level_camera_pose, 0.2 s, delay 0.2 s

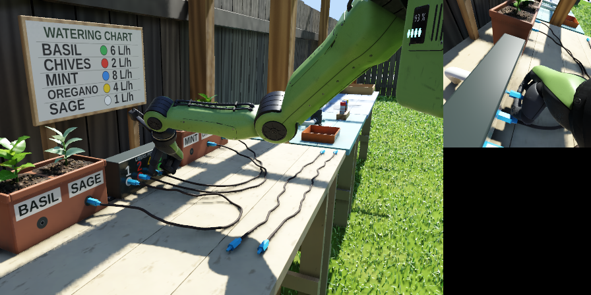R -182 343 931, -37 93 -3, 47 21 86, 4, tips 17 34 105, 18 61 107, 6 45 63, -10 43 56. Base. Camera 370, 0 26 96, 100 0 0
R455586483463593497547521586004t500500500i500500500m500500500r500500500 B500500500

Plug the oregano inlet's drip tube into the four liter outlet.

R457586482470595496544518588000t500504501i500496501m500499512r500497510
